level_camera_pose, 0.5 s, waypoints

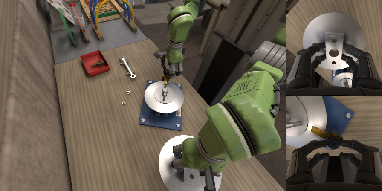R 131 502 516, 1 100 0, -34 0 94, 28, tips 19 -22 131, 18 21 130, -18 21 131, -18 -21 131. L 133 442 86, 0 100 0, -99 0 16, 35, tips 19 25 146, 18 -26 146, -18 -26 146, -18 25 146. Base. Camera 1416, 0 80 60, 100 0 0
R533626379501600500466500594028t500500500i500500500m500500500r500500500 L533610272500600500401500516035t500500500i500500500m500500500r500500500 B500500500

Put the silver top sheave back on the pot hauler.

R531626382500600500408500540027t500499500i500498500m500491500r500509500 L533610272500600500401500516020t500463481i501552466m501552466r501449465
